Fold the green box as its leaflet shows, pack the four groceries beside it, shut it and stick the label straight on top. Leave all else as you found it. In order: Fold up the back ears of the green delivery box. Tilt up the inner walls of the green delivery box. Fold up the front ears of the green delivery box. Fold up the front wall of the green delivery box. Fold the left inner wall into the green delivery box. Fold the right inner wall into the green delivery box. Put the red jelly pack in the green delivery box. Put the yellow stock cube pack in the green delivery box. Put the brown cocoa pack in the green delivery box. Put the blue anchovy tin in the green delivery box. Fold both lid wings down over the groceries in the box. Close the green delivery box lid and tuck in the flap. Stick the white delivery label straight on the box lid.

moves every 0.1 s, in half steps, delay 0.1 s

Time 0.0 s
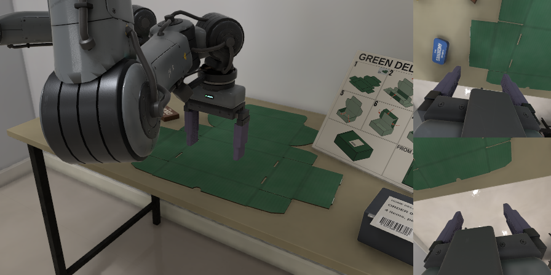C527 R504590413500600500585500447094e474538335 L457599495500600500585500447094e382540444

hold
B502498500
B509493501
B518485502
B526478503
B533472504
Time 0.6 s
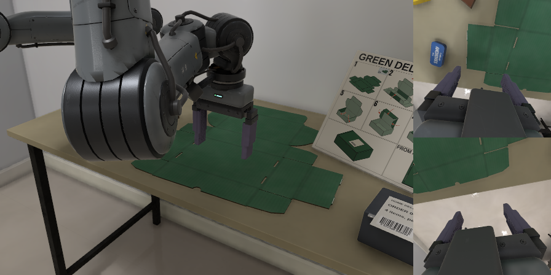C527 R510591415500600500585500448094e479538337 L463599497500600500585500448094e387540445

B540467505
B545463506
B547460506
B548459506
B548459506
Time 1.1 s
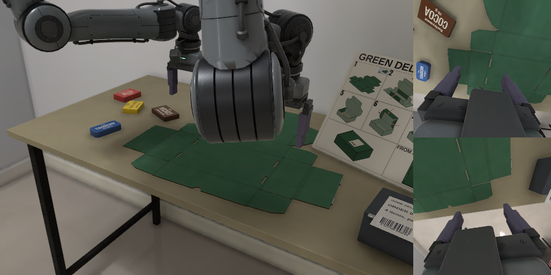C527 R539590427500600500586500449094e508538348 L491599508500600500586500449094e413540454

B547460505
B544463505
B539467505
B533473504
B526479503
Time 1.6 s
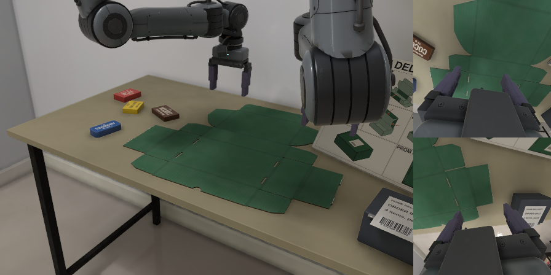C527 R569590440500600500587500451094e540538360 L519599520500600500587500451094e444540465

B517485502
B509492501
hold
hold
hold
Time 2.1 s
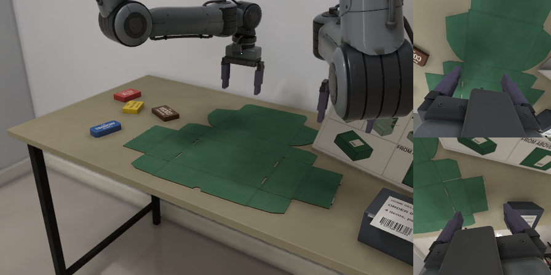C527 R577590444500600500588500452094e551538365 L526599523500600500588500452094e454540469

hold
hold
hold
hold
R500496500 L500496500
R500482500e500482500 L500482500e500482500
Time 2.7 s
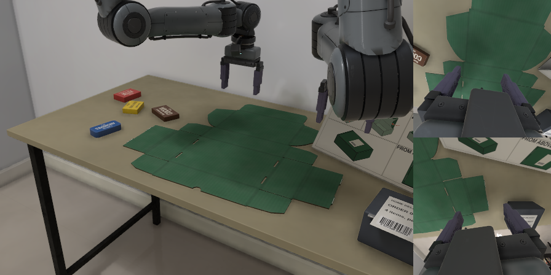C527 R577590444500600500588500452094e551538365 L526599523500600500588500452094e453540469

R500466500e498464501 L500466500e500464500
R502454500e500456500 L502454500e500456500
R500452500e507458497 L500452500e500458500
R500454500e506458499 L500456500e500460500
R500466500e495462503 L500466500e500460500
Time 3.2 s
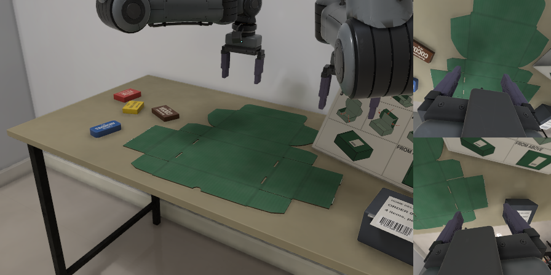C527 R577581444500600500588500452094e552529364 L526589523500600500587500452094e453532469

R500482500e486474505 L500480500e500470500
hold
hold
L500500500
hold
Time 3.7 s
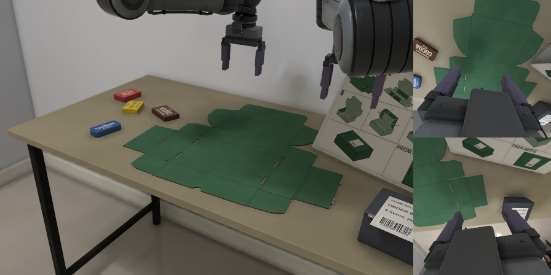C527 R577576444500600500587500452094e550524365 L526585523500600500588500452094e453526469

hold
Re488500499
Re467502499
Re453502497
R498500500e451502499
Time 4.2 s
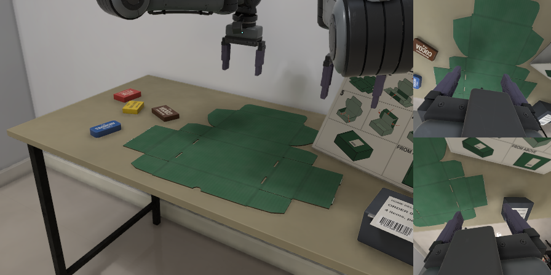C527 R577576444500600500588500452094e547524365 L526584523500600500588500452094e453526469

Re454500502
Re456500504
Re457500507
Re459500509
Re462498512
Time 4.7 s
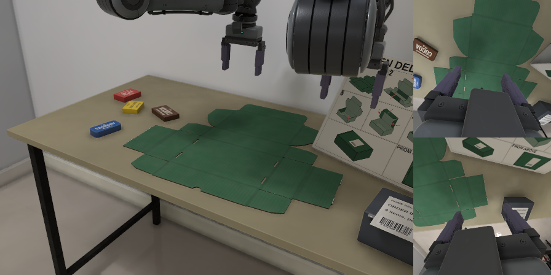C527 R577576444500600500587500452094e535524365 L526585523500600500588500452094e453526469

R500500502500500500460e464500514 L500500500500500500460
R499516514500500500460e474504523 L484514500500500500460
R497538532501500502460 L461532499499500498460
R491560549 L438548500
R490574561503500503460 L424558501499500498500
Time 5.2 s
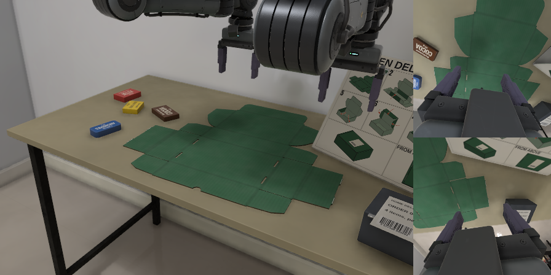C527 R576580447499600500587501451091e527525371 L522588523501600500587499452094e451527467

R491580566503498503468 L418562499499500496500
R488582567503498505500 L416564499499498496460
R491582566 L418564501497498497467
R491580566503500503500 L419564502497500497500
R492578562503500503500 L426566499499500496500
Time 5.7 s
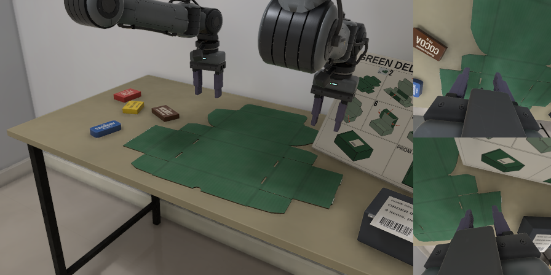C527 R573603465496600502588505452045e532529387 L500605523504600497588495452053e440529457

R492578552501500502500 L434568499
R497570532501500502500 L457562498
R499556512 L484552500
R500534500 L498534500
hold
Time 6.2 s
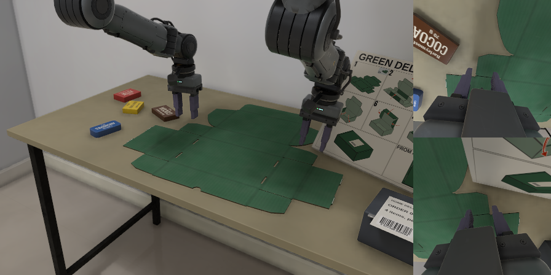C527 R572623476493600503588508452045e536529403 L486622523506600497588493452045e437529456

hold
L500498502
R500502500 L500500500
R500516500 L500514502
R501534502 L500534502
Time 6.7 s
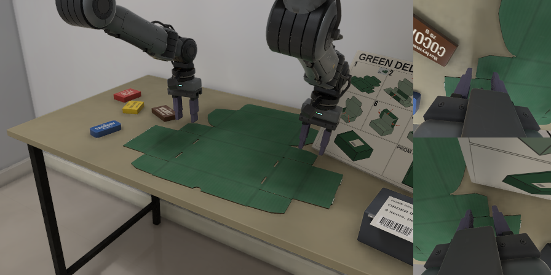C527 R572624476493600504588508452045e536529403 L486624523506600497588493452045e437529457

R501536502 L500538502
R502526500 L500528500
R499516498 L502516500
hold
L500510498499500498500
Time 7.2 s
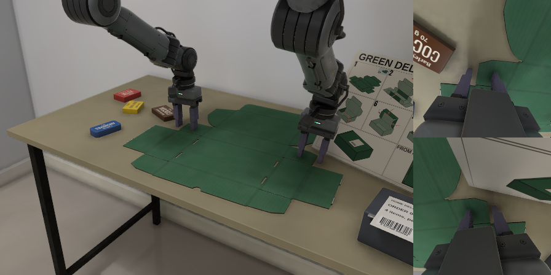C527 R572631477494600504588507452045e539528407 L485631523505600497588494452045e439529461

hold
hold
R494508501 L505508495
R488506506 L512506493
R482502508 L519504488
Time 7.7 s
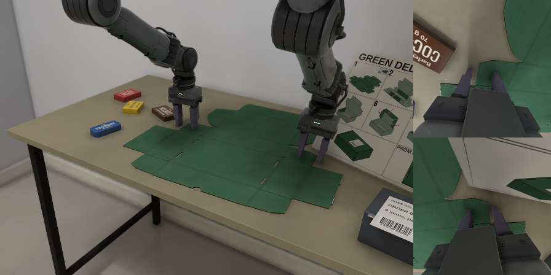C527 R572631477494600503588506452045e539528407 L486631523505600497588494453046e439529461

R474500513 L526500486
R482500508 L517500490
R488500506
R488488506 L510490492
R486474505 L510474492
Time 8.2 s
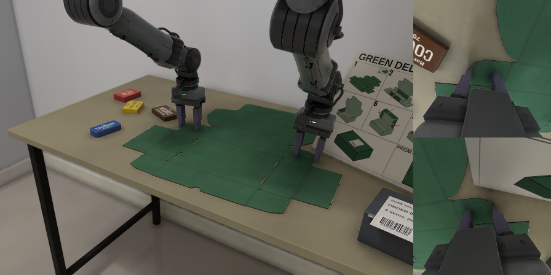C527 R570631478495600503587506452046e538528407 L488631522505600497588494453046e439529461

R484466507 L514464491
R482464508 L517464490
R479466512 L519466488
R479468512 L521468488
R490482506 L510484494
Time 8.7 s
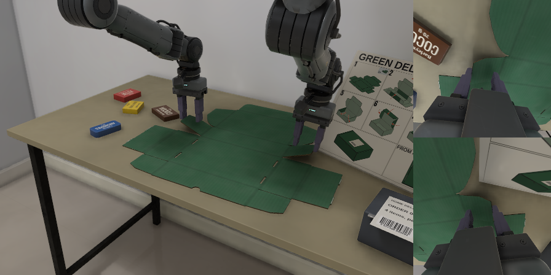C527 R568622479495600503587506452046e536529403 L490622521505600497588494453046e438529457

R507504496503498505500 L491504504497500495500
R522514487 L477514511497500493500
R528514484503500505500 L472514514497500493500
R521510490 L479510510
hold
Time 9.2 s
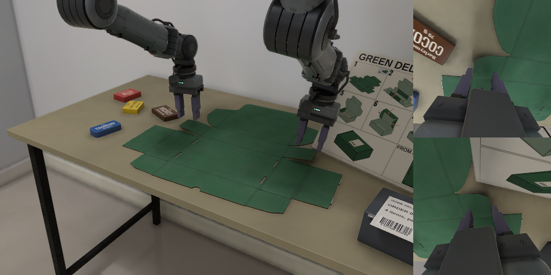C527 R571622477491600505588510453045e535529403 L486622523509600495587490453045e438529456

hold
R500500498
hold
R498520500501500502500 L500520500499500498500
R493548503503500507500 L500548500497500495500
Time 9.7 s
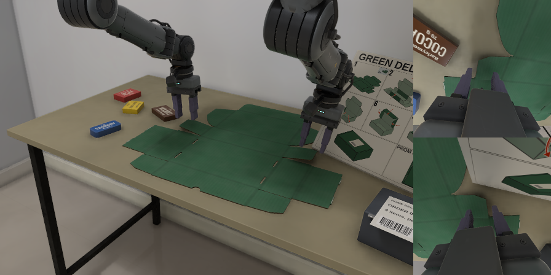C527 R572623477491599505588510453045e536529403 L486623523510599495587489453045e438529456

R493544503503500505500 L500544500497500495500
hold
R491502502 L507502496
R481500510 L517500488
R483500510 L517500490
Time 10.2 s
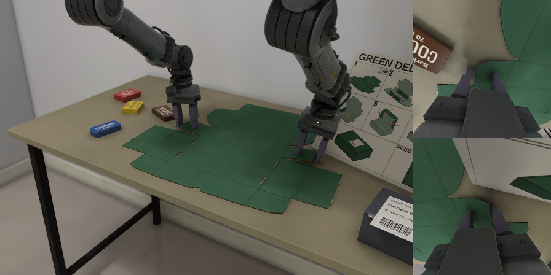C527 R570630477488599507587514453045e537528407 L487630522512599493587486453045e440529460

L507500497
R493490504 L507490497
R491476504501500502500 L509476496
R484462509 L516462491
R477454511 L524452487
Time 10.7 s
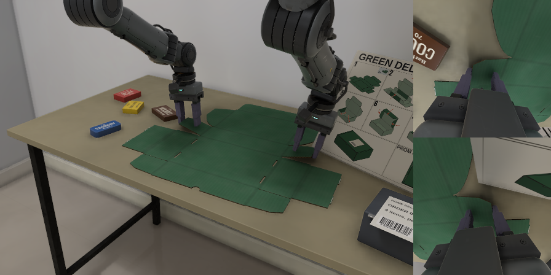C527 R568626479488599507587514453045e535528407 L488626522511599494587487453046e440529458

R465452519 L536452480
R451454526 L550456473
R439466533 L562466465
R435480534501500504500 L564478464499500496500
R432492536 L566494464
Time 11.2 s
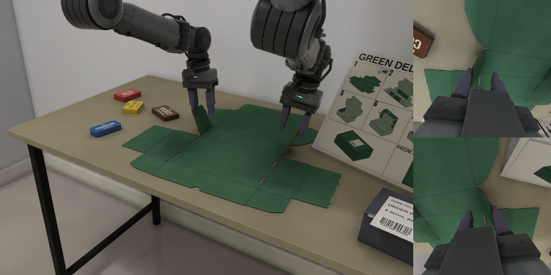C527 R557615485488599507587514453045e530528403 L500615515512599493587486453045e441529452

R434506536501500502500e496498516 L565508466497500495500
R444528530501500502500e510498519 L556526472
R455548524501500502500e518498527 L545546476499500498500
R470554516501500502500e517496531 L531554483
R482550508501500502500e516496528 L517550490
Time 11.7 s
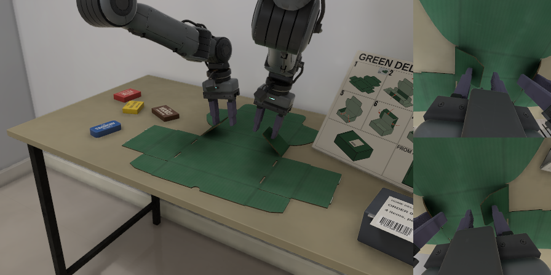C527 R541622493486599508587516453045e531527409 L515622507515599492587483453045e448528453

R491532504e512498517 L507532496
L500514498
hold
L498500500
R500484500 L500482500
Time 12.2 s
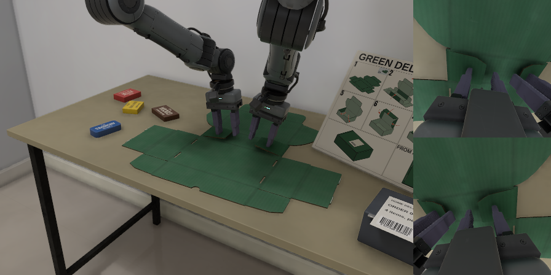C527 R540627494485599508586517453045e533527413 L517627506515599492587483453045e452527457

R500460500 L500458500
R500436500 L500436498
R500422498 L500422500
R502432482 L485432492
R501456459499500498500 L464456479501500502500
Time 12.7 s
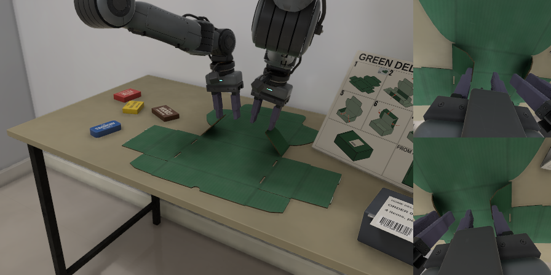C527 R540612494485598509587517453045e530528406 L517612506515599492587483453045e448528451

R502482431497500495500 L440482466503500505500
R506498411495500495500 L421498459503500507500
R523510409497500495500 L412510471
R546520418497500495500 L409520493501500504500
R561526430 L409526514503500505500
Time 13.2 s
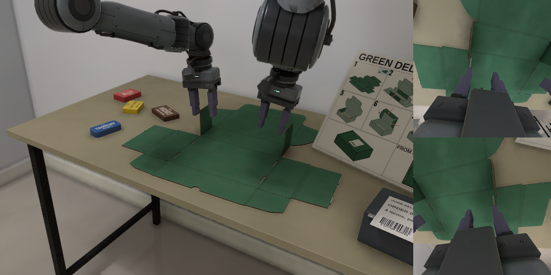C527 R544610473489599506587512453045e529528387 L497610498511599494587487453045e434528439

R569528440499500498500e504496472 L410528524
R570530438499500498500 L409528528501500502500
R574530439499500498500 L412530527501500502500
R572530439499500498500 L409528528501500502500e480500506
R571528441499500498500 L409528528501500502500e479500510
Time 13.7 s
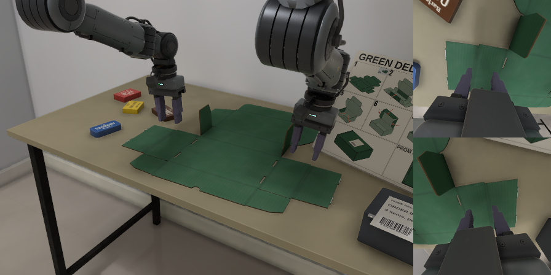C527 R563618455491600505587510452045e529527380 L472618505509600496588490453045e427527435

R564526447499500498500 L418526526501500502500e486500509
R555520457 L436522520501500502500
R533512473499500498500 L460512513
R511504490 L484504507
R500502498
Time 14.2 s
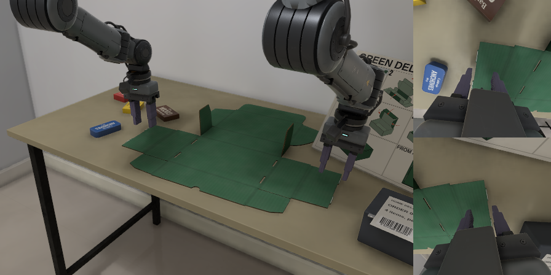C527 R577623444493600504588508452045e532527378 L454623510507600497588492453045e423527437

hold
hold
R500514502 L498514500
R500532502 L498532501
R500536502 L500536502
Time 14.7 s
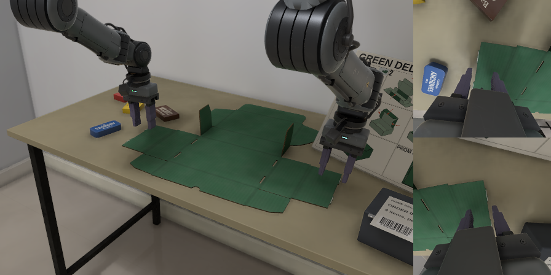C527 R577625444493600503588507452045e533527379 L454625510507600497588492453045e423527438

R500528502 L500528500
R488516506 L508516494
R476506513 L521506488
R479502512 L521502488
R488500506
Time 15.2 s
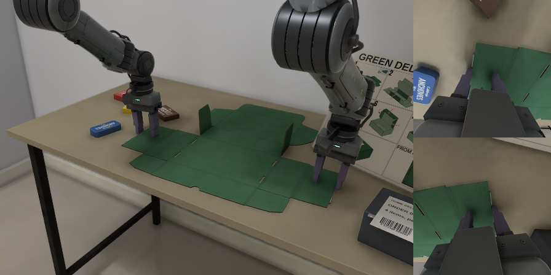C527 R575631446494600503587507452045e535528380 L456631509506600497588493453046e423528441

R488486506 L512486494
R488466507501498502500 L512466493
R484456509 L517456490
R477456511 L522458487
R472460514 L526460486
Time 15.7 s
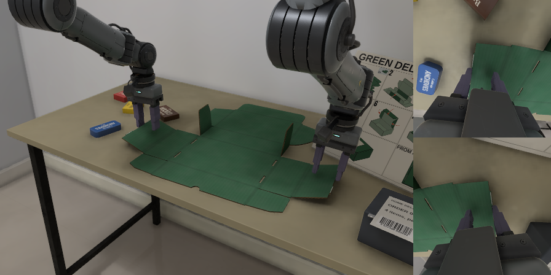C527 R573623446495600503588506452045e533527378 L458623508505600497588494453046e422527437

R470464516 L530462484
R488484507 L514484493
R514512493503500505500 L486512507497500495500
R530526484504500507500 L470526516496500493500
R533528481 L467528519
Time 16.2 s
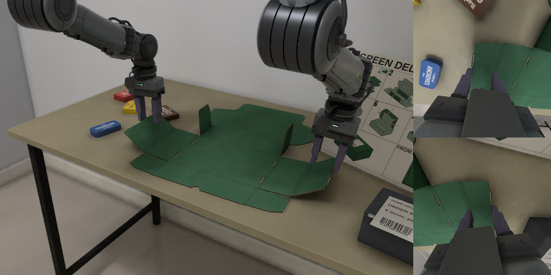C527 R573620447493600504588508453045e530527377 L458620508507600496588492453045e424526434

R526518486501500502500 L474518513499500498500
L488506506
hold
hold
R499530504501500504500 L500528500499500496500
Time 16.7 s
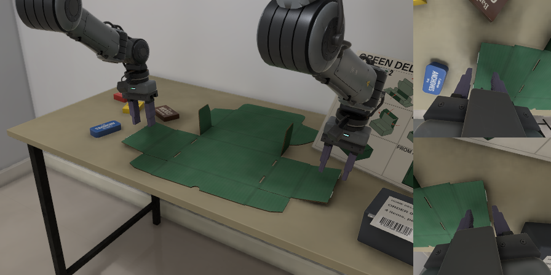C527 R577623444491599505588510453045e531527380 L454623510509599495588490453045e426527437

R497552505504500507500 L500552500497500493500
R497536505 L501536502
R495510503 L502510500
R488500506 L510502492
R481500510 L519500488
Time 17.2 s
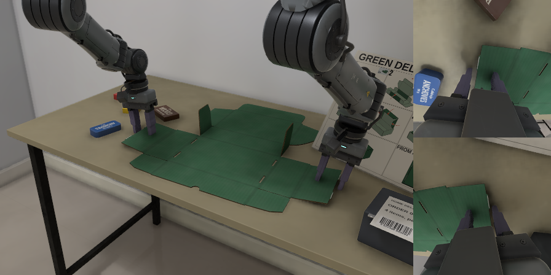C527 R576630446488599507587514453045e533528384 L454630510512599494587487453045e427528441

R486500507 L514500493
R493498503 L509498496
R493488503 L509488496
R491474504 L510476494499500498500
R486462509 L514464491
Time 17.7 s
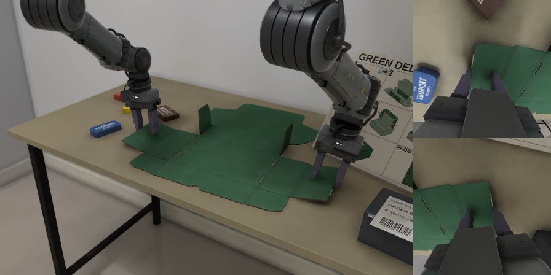C527 R574628447488599507587513453045e532528383 L457628509511599494587487453046e427528440

R476456513 L524456487
R465456519 L536454480
R453460526 L547458474
R441470532501498502500 L559472467
R439480533501498504500 L562482465497500497500
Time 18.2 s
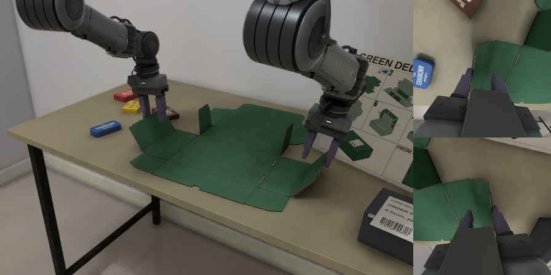C527 R566616451488599506587513453045e526526380 L465616505512599494587487453046e428526432

R444490528 L554490470497500495500
R460498522501500502500 L540498478
R498498500 L502498499
R536494480501500502500 L464494520
R561490467 L439490533
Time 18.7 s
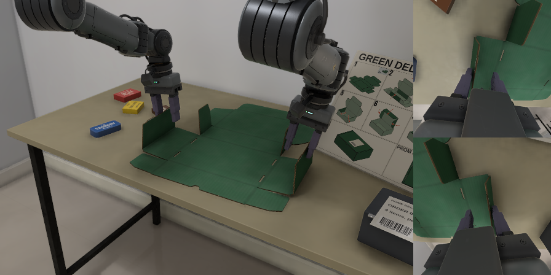C527 R558614455487599507587515454045e524526379 L472614501513599493587485453045e429526430

R573488461 L427488539
R562488461 L434488530
R538490462 L448490511
R491492459499500498500 L468492468501500504500
R445494452497500495500 L488494429503500507500
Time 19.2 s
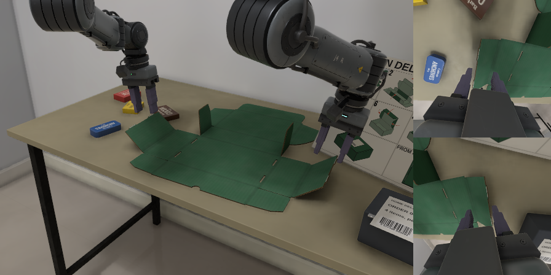C527 R573611445486599508587516453045e520526383 L456611507514599493587485453045e434526430

R419496442496500493500 L496496405503500505500
R417494444497500493500 L501494400503500505500
R418494448497500495500 L505494400503500505500
R419498452497500495500 L501498406503500505500
R436516467 L504516429503500505500
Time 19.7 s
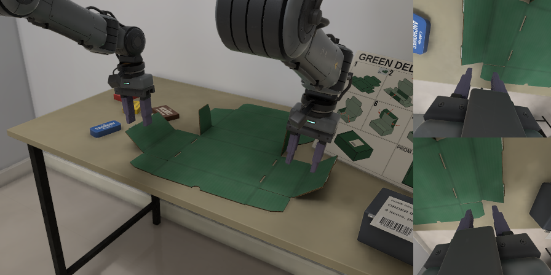C527 R551609430492600504588509453045e516517359 L455609481508600496588491453045e417516412

R461534483499500498500 L508534459
R486526499 L507526487
R498508501
L500500498
hold
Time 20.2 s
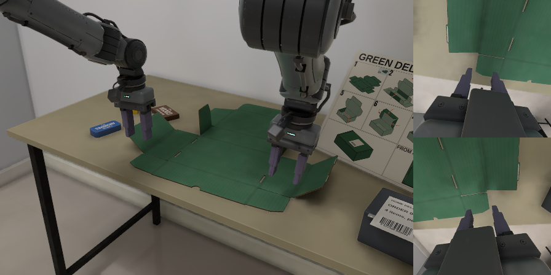C527 R543614426494600503588507453045e520514351 L457614472506600497588493453045e407513411

R502506500 L500506500
R502540500 L500542500
R501574502 L501574502
R501574504 L501574502
R498556501 L502556500
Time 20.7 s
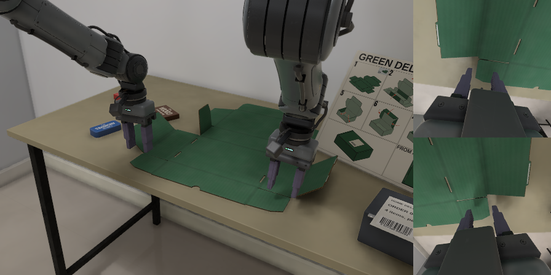C527 R543625427493600503588507453045e522517354 L457625473506600497588493453045e409516415

R485530505 L512530491
R476508513 L524508487
R483500510 L521500488
R488498506 L512498494
R488484506 L512484494
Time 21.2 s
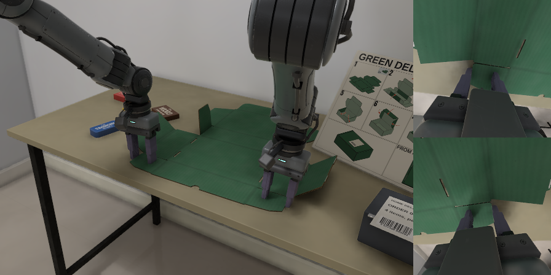C527 R541631428495600503588506452046e524519359 L459631471505600497588494453046e411518419

R486470505 L514468493
R484464507 L516464491
R482464508 L519464490
R479464512 L521466488
R479470510503498505500 L521470488
